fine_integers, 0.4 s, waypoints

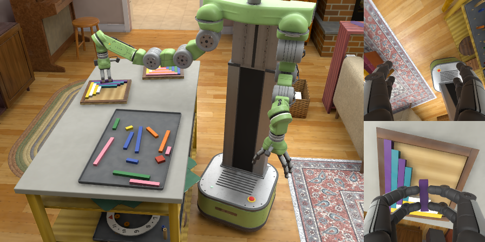R 201 -773 884, 1 1 -100, 79 62 1, 12, tips 18 -15 130, 18 13 130, -18 14 130, -18 -14 131. L 472 255 833, 0 0 -100, -19 -98 -1, 126, tips 18 74 147, 18 -74 147, -18 -74 147, -18 74 147. Base. Camera 1644 415 1848, -74 -36 -57, -43 90 -2
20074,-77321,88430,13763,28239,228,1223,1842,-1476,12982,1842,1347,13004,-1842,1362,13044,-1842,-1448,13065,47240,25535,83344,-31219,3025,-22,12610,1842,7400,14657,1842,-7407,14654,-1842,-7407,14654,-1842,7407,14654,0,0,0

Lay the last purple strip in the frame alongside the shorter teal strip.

17541,-79358,88484,16530,26709,-1,0,1842,-1075,12762,1842,655,12683,-1842,584,12602,-1842,-546,12637,47257,25553,83335,-31224,3024,-16,12610,1842,7400,14657,1842,-7407,14654,-1842,-7407,14654,-1842,7408,14654,12,5,-2
